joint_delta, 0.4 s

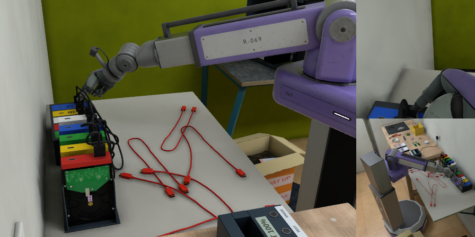R joints 53 75 84 161 28 -91, 480 -576 105, 68 -16 -72, -36 -92 -14, 0, tips 16 40 121, 17 58 121, 7 32 70, -8 28 65, -17 31 56. Torso joints 705. Base. Camera 912 567 604, -52 -74 -43, -82 57 2

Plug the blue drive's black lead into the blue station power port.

R498499499497500504500t504526486i505473488m500500501r500500498l500500501
